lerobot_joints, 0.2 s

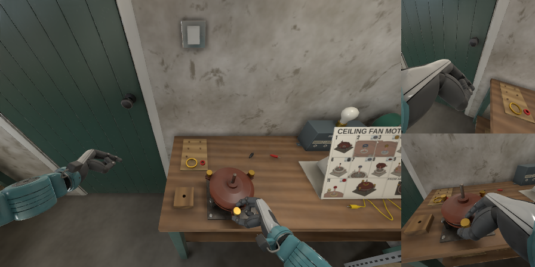R joints -20 35 -28 136 -14 -47 94, 332 -123 100, 29 64 -71, 91 -42 0, 18, tips 15 23 124, 16 69 125, 6 43 71. L joints 17 80 -42 129 2 -37 139, 461 285 200, 44 -63 -64, -82 -57 0, 0, tips 21 -44 80, 18 -48 124, 6 -44 74. Torso joints 349. Base. Head 0 43. Camera 137 0 630, 73 0 -68, 0 -100 0
{"right_j1.pos": -19.9, "right_j2.pos": 34.7, "right_j3.pos": -28.4, "right_j4.pos": 136.0, "right_j5.pos": -13.8, "right_j6.pos": -46.6, "right_j7.pos": 93.9, "right_grip.pos": 19, "right_thumb_x.pos": 15.0, "right_thumb_y.pos": 22.5, "right_thumb_z.pos": 124.5, "right_index_x.pos": 15.6, "right_index_y.pos": 69.0, "right_index_z.pos": 125.1, "right_middle_x.pos": 6.2, "right_middle_y.pos": 42.6, "right_middle_z.pos": 70.6, "left_j1.pos": 16.5, "left_j2.pos": 80.2, "left_j3.pos": -41.6, "left_j4.pos": 129.4, "left_j5.pos": 2.4, "left_j6.pos": -36.9, "left_j7.pos": 138.7, "left_grip.pos": 0, "left_thumb_x.pos": 21.1, "left_thumb_y.pos": -43.8, "left_thumb_z.pos": 80.3, "left_index_x.pos": 17.6, "left_index_y.pos": -47.5, "left_index_z.pos": 124.2, "left_middle_x.pos": 5.9, "left_middle_y.pos": -43.8, "left_middle_z.pos": 74.3, "t1.pos": 349.0, "forward.pos": 0.0, "left.pos": 0.0, "turn_left.pos": 0.0, "pan.pos": -0.1, "tilt.pos": 42.9}

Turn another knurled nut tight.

{"right_j1.pos": -18.6, "right_j2.pos": 37.3, "right_j3.pos": -28.8, "right_j4.pos": 135.9, "right_j5.pos": -10.9, "right_j6.pos": -45.4, "right_j7.pos": 93.2, "right_grip.pos": 20, "right_thumb_x.pos": 15.3, "right_thumb_y.pos": 22.7, "right_thumb_z.pos": 124.5, "right_index_x.pos": 15.2, "right_index_y.pos": 71.6, "right_index_z.pos": 125.6, "right_middle_x.pos": 6.2, "right_middle_y.pos": 42.6, "right_middle_z.pos": 72.4, "left_j1.pos": 16.6, "left_j2.pos": 80.1, "left_j3.pos": -41.6, "left_j4.pos": 129.4, "left_j5.pos": 2.5, "left_j6.pos": -36.9, "left_j7.pos": 138.5, "left_grip.pos": 0, "left_thumb_x.pos": 21.6, "left_thumb_y.pos": -44.3, "left_thumb_z.pos": 80.5, "left_index_x.pos": 17.6, "left_index_y.pos": -47.6, "left_index_z.pos": 124.2, "left_middle_x.pos": 5.9, "left_middle_y.pos": -43.5, "left_middle_z.pos": 74.3, "t1.pos": 349.0, "forward.pos": -0.1, "left.pos": 0.0, "turn_left.pos": 0.0, "pan.pos": -0.2, "tilt.pos": 42.9}
